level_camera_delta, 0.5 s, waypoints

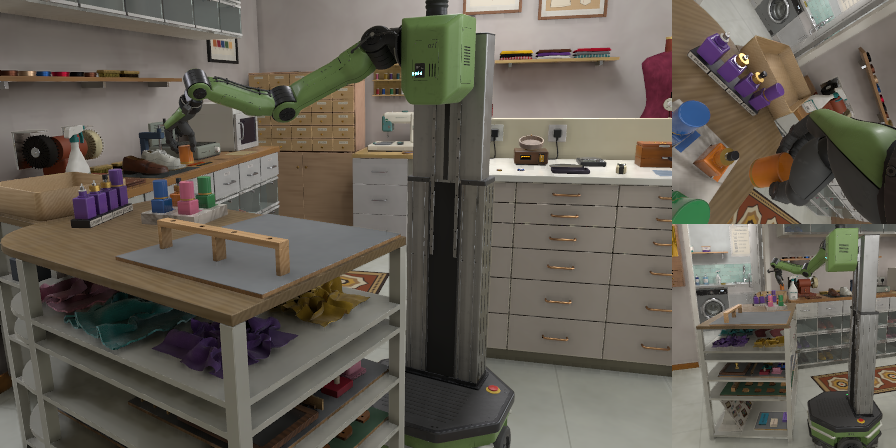R -461 176 1740, 15 91 37, -94 2 34, 34, tips 14 22 124, 24 71 125, 6 70 125, -10 43 56. Base. Camera 1260, 0 24 97, 100 2 0

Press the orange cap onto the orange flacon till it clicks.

R483519485498487502484t500511498i499493499m500496499r500500500 B500500500
